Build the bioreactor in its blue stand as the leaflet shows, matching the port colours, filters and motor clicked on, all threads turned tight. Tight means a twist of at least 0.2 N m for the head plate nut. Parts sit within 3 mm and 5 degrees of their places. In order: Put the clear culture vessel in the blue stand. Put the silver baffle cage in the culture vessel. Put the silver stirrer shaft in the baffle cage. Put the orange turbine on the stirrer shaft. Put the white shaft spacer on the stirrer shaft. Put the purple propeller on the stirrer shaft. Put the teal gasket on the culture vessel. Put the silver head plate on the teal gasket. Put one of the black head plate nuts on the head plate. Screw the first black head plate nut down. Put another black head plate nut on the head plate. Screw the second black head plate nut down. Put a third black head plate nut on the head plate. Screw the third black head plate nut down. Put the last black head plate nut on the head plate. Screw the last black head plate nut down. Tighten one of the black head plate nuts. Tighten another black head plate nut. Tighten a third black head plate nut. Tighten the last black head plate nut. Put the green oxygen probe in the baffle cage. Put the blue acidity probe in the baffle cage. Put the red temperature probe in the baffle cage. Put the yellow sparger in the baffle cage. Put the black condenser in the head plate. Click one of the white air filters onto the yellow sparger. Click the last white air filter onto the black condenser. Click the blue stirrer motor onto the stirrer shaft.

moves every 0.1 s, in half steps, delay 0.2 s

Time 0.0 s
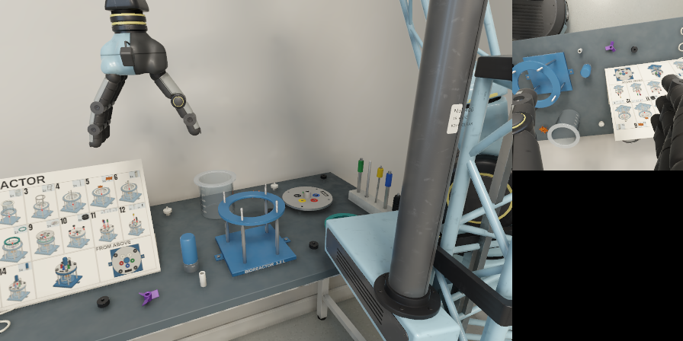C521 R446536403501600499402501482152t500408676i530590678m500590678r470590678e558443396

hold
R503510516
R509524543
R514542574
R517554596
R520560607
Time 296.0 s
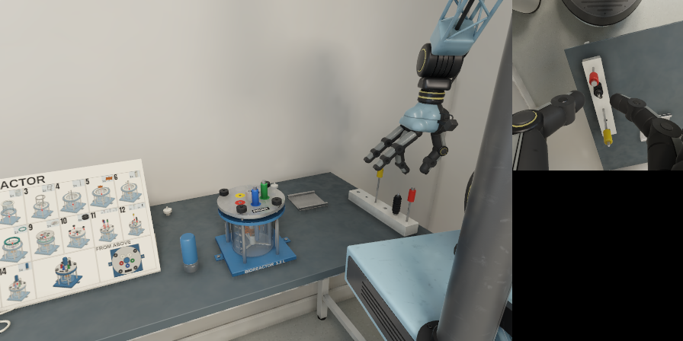C521 R608582453494600499401493491032t500471676i530624657m500526678r470624657e604436367

R503526499
R505552497
R504570499
R503568499
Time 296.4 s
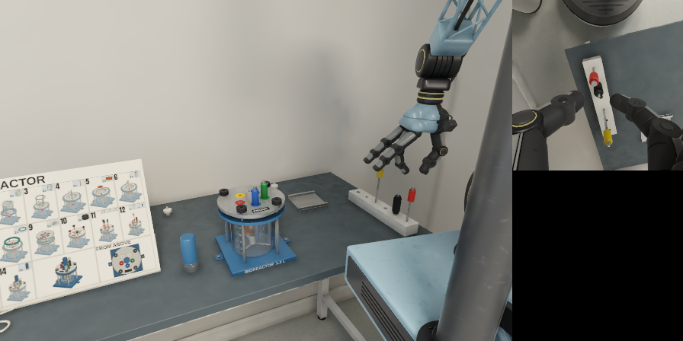C521 R608583453494600499401494491032t500471676i530624657m500526678r470624657e604436369

R499556497
R500540500
R500522500
hold
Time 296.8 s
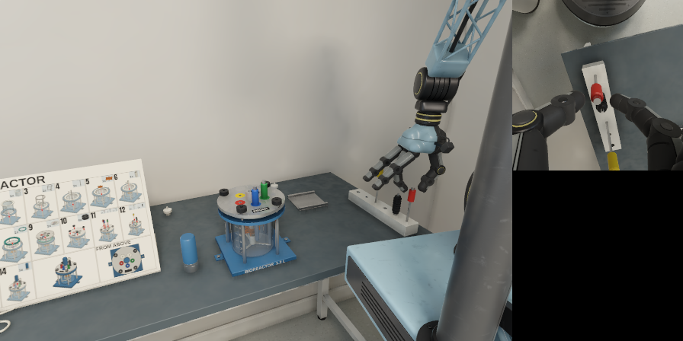C521 R609597453494600498401494491032t500471676i530624657m500526678r470624657e606438380

hold
hold
Rt500504500m500497500
Rt500505500m500495500
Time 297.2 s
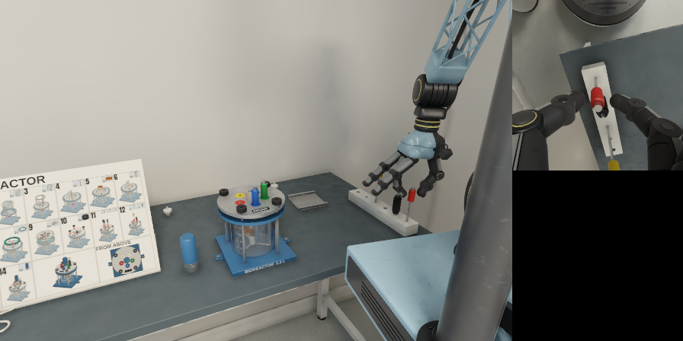C521 R609599453494600499401494491032t500471676i530624657m500526678r470624657e607439383

Rt500505500
Rt500505500m500495500
Rt500505500m500495500
Rt500505500
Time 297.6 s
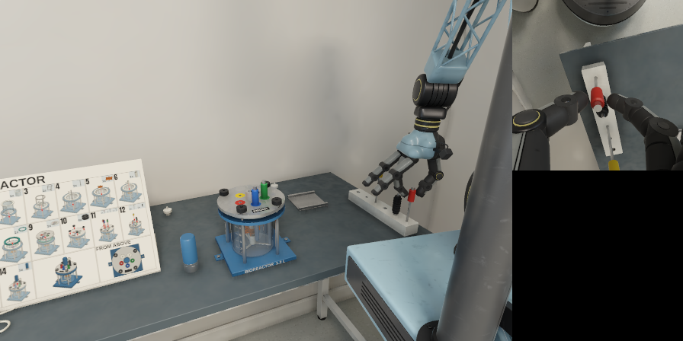C521 R609599453494600499401494491023t500476676i530624657m500522678r470624657e607439383

Rt500505500m500495500
Rt500505500m500495500
Rt500504498i500499501m500493497r500499501
Rt500512495i500496504m500480491r500495505
Rt500520490i500493506m500468483r500493506
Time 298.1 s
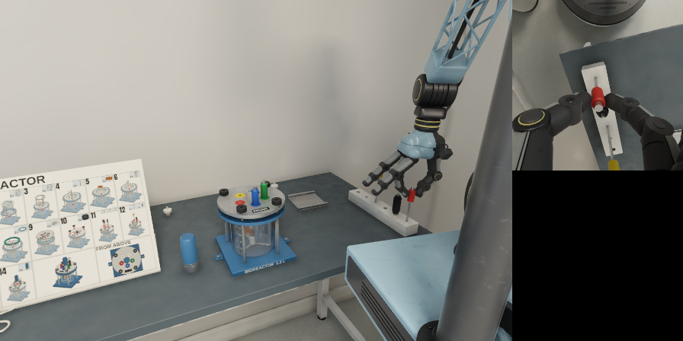C521 R609599453494600499401494491015t500480676i530624657m500518679r470624657e607439383

Rt500522489i500492506m500467482r500493506
Rt500522490i500492506m500466483r500491507
Ri500492506r500493505
Ri500492505r500494504
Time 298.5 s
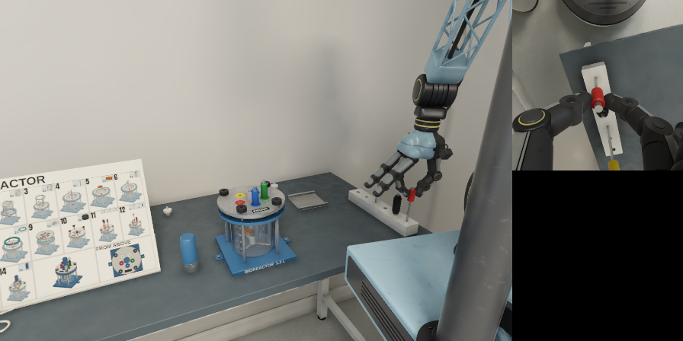C521 R609599453494600499401494491011t500482675i530618662m500516677r470617664e607439383

Ri500492505
Ri500492505
R500484500i500492505r500503498
R500456500i500492505
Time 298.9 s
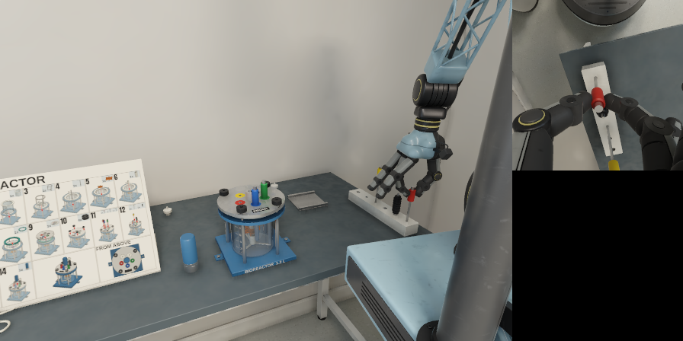C521 R609599453494600499401494491011t500482675i530609669m500516677r470605672e607439383

R489430496500502500500i500491504
R467414491500508500500
R439416488500518500500i500495502r500503498
R410426485498526499500
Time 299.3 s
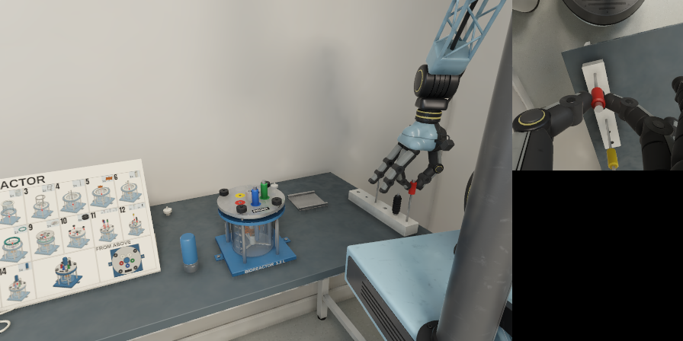C521 R608592453494600499401494492011t500482675i530600674m500516677r470605672e605437375

R392440482498530499500
R385448479497532501500
R384450477497532501500
R383452479499534502500e483502461
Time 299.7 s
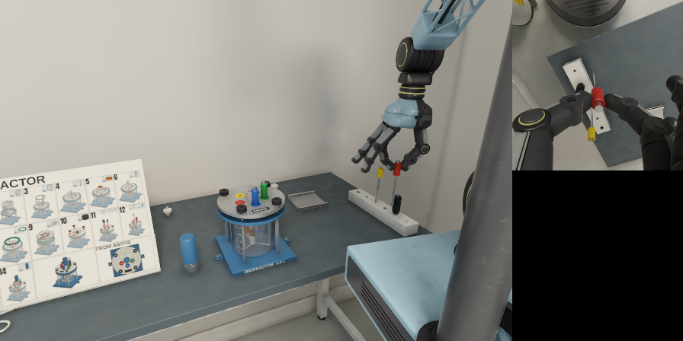C521 R592576450495600500400495508011t500482675i530595676m500516677r470605672e600435359

R382452480499534502500e483502467
R383452479499534504500
R382452480497532503500
R384452481497532503500
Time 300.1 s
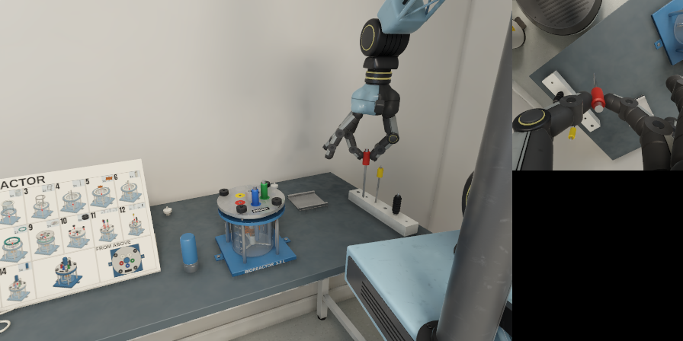C521 R568566445496600501405496531011t500482675i530595676m500516677r470605672e597436350

R383452479497534503500
R383452479499534502500
R383452478499532502500
R382452480499532504500
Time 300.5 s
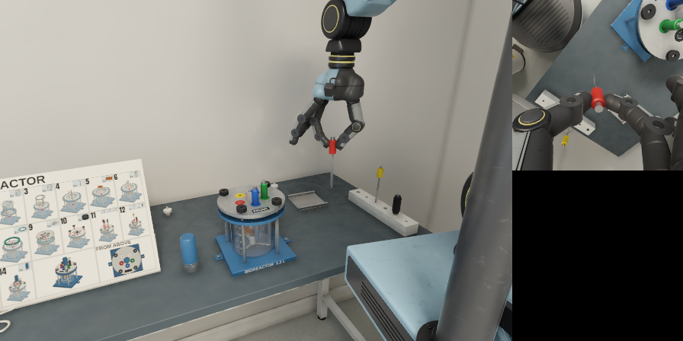C521 R545556441496600501415496553011t500482675i530595676m500516677r470606672e596436348

R385452479499532504500
R385452479499534504500
R383456478499534502500
R381464478499534502500
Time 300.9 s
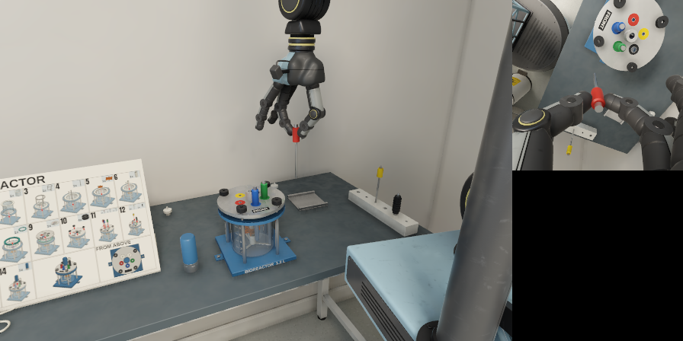C521 R521546437496600502430496571011t500482675i530595676m500516677r470606672e595436354

R387492480499532502500
R397532481499530504500
R426562488499522504500
R462572494
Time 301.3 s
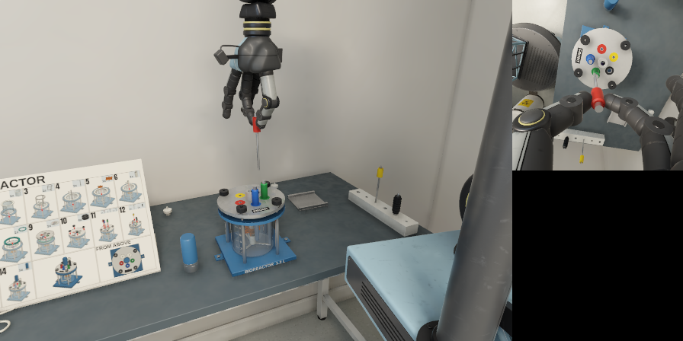C521 R497539432496600503448496586011t500482675i530595676m500516677r470606672e592436369

R492556498
R502528501
hold
R502500501500500500500
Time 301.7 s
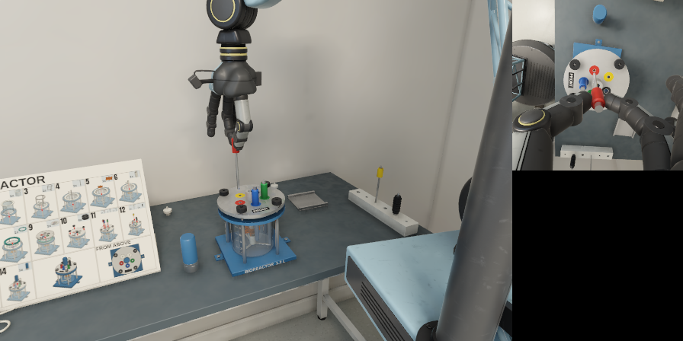C521 R487552430496600502457496590011t500482675i530595676m500516677r470606672e587439382

hold
hold
R503518499502500501500
R503534499
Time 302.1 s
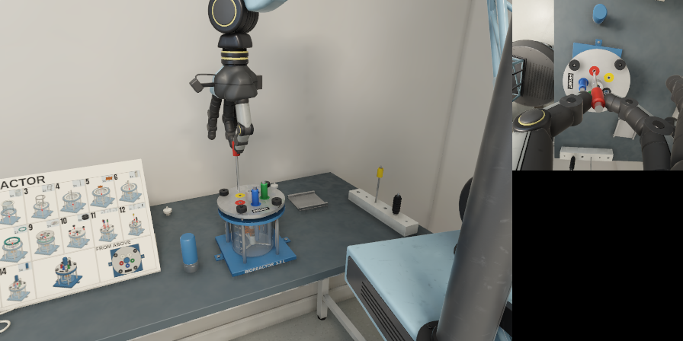C521 R487553430496600502457496590011t500482675i530595676m500516677r470606672e587439383

R501536498e498506520
R500528500
R502520501502500501500
R500516500
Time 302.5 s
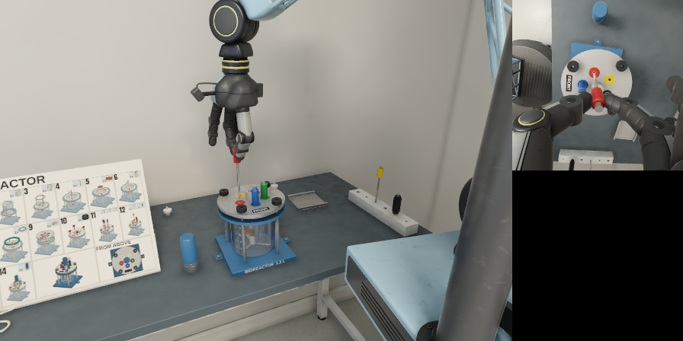C521 R487558430496600503457495590011t500482675i530595676m500516677r470606672e586440385

R501510498
hold
hold
hold
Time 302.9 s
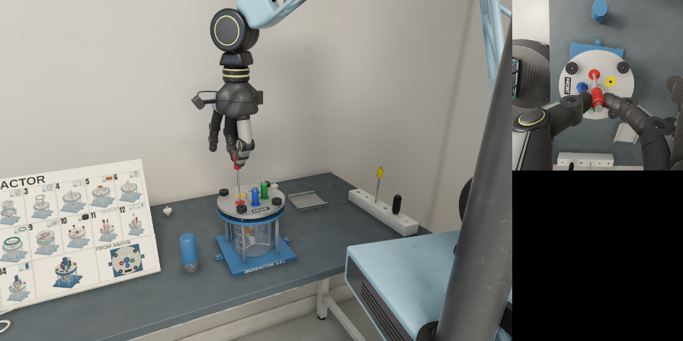C521 R488562430495600504457494590011t500482675i530595676m500516677r470606672e586441387

R500522500
R500548500
R499566502
R499568502
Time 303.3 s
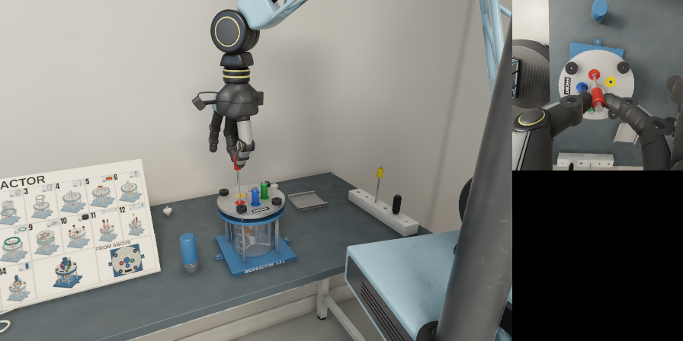C521 R488563430495600504457494590011t500482675i530595676m500516677r470606672e586441387

R501566498500500500500
R500562500
R500550500
R502534501
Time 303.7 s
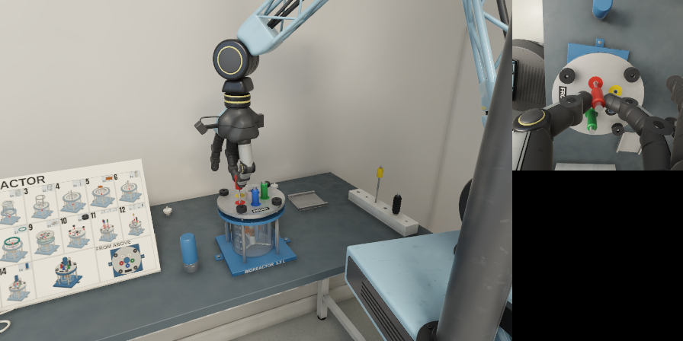C521 R488577430496600504457495590011t500482675i530595676m500516677r470606672e581444395

R503516499
hold
R500500500
hold
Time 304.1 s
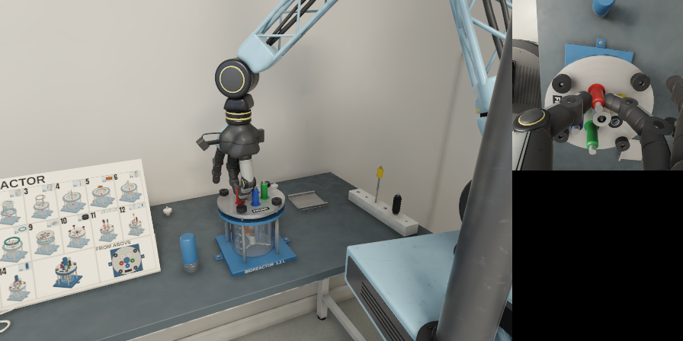C521 R488585430496600504457495590011t500482675i530595676m500516677r470606672e579446399

Rt500516493m500474487r500502499
Rt500506498m500491497r500501500
Rt500499500m500500501
Rm500501500
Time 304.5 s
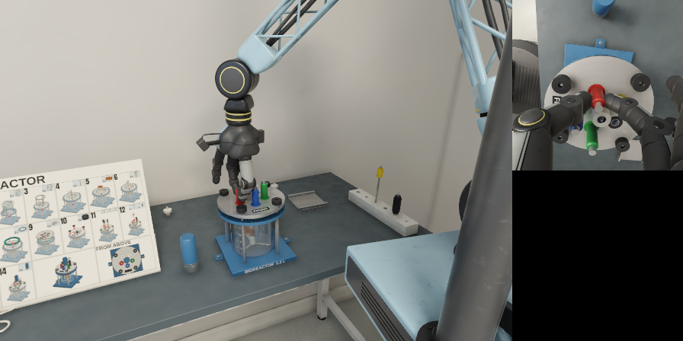C521 R488585430496600504457495590011t500482675i530595676m500517677r470606671e579446399

Rt500499500
Rm500500499
Rt500497499m500502499
Rt500495499m500504499
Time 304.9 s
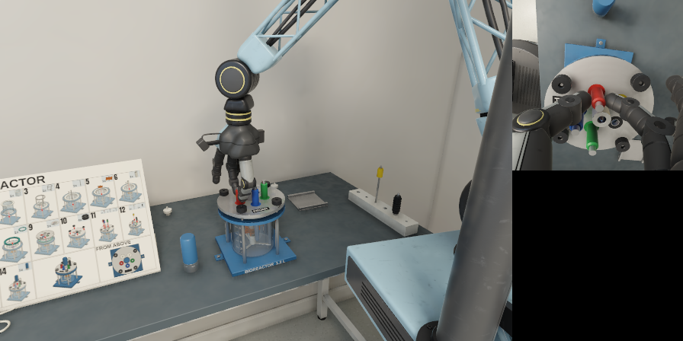C521 R488585430496600504457495590016t500480675i530595676m500519678r470605672e579446399

hold
Rt500497500i500510495r500507496
Rt500498501i500517491m500501501r500507495
Ri500517491m500501501r500514490
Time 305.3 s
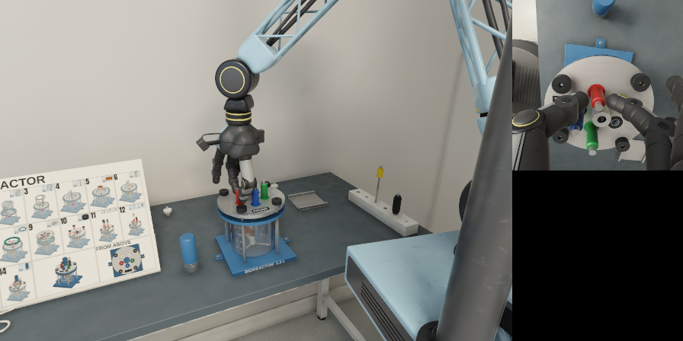C521 R488585430496600504457495590023t500476675i530595676m500522677r470605672e579446399

Ri500516489r500514489
Ri500514489
Ri500511491r500507494
R500494500t500498500m500502500
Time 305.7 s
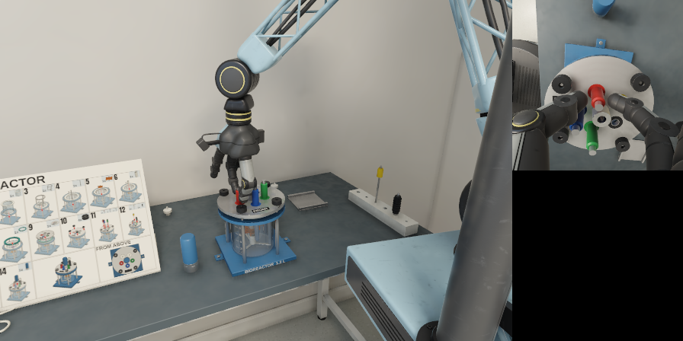C521 R488585430496600504457495590026t500475675i530614665m500523678r470619662e579446399

R500470500t500497500i500504497m500503500
R506444502r500501499
R533432515
R567440534
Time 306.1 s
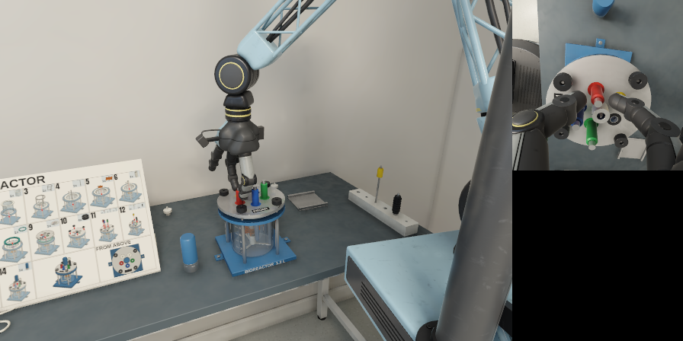C521 R488581430496600504457494590029t500473676i530624657m500525678r470624658e579445398

R596462548
R610484555
R617498559499500497500
R617502559
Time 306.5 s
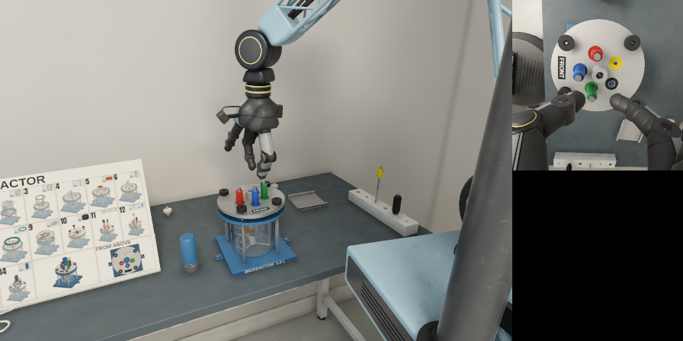C521 R502571437495600504457494590031t500472676i530625657m500526678r470624657e588440386

R617504559
R618504558
R617502559
R617504559501500496500
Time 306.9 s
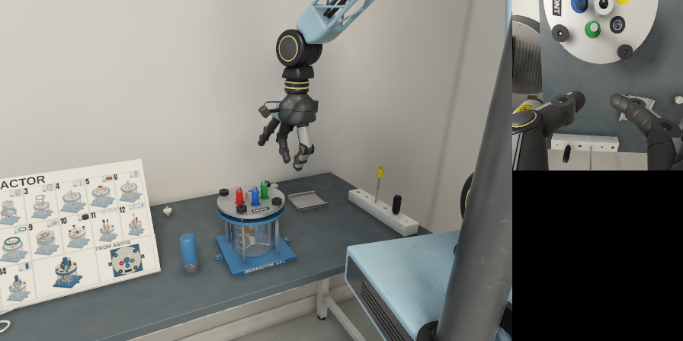C521 R526571450495600503457495590031t500472676i530625657m500526678r470624657e595438378

R617504559
R617504559
R618502558
R618504558e527504519
